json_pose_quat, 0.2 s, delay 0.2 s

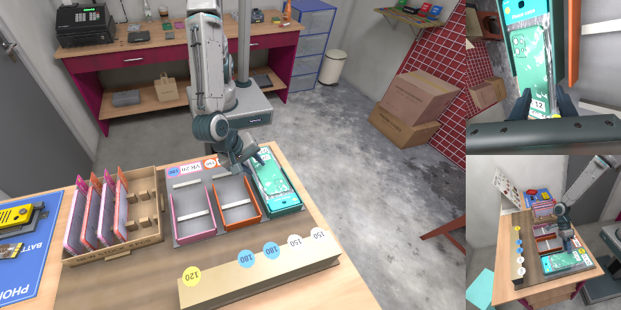R 483 16 70, -2 56 -83, 2 -83 -56, 40. Base. Camera 899 -163 595, -67 18 -73, 26 96 -1
{"arm": {"position": [0.483, 0.016, 0.070], "rotation": [0.293, -0.956, -0.013, 0.006], "gripper": 0.040}, "base": [0.000, 0.000, 0.000]}

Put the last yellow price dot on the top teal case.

{"arm": {"position": [0.483, 0.009, 0.087]}}
